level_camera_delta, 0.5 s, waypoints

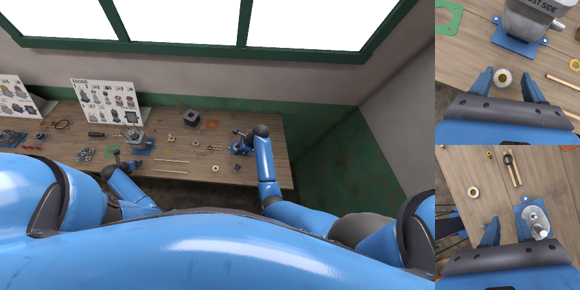R 114 750 399, -37 92 10, 25 0 97, 34. L -504 821 348, -8 82 57, 99 0 14, 62. Base. Head 5 60. Camera 860, 0 87 50, 100 0 0

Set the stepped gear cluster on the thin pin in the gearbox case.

R494521452501437480500 B500500500 E500499
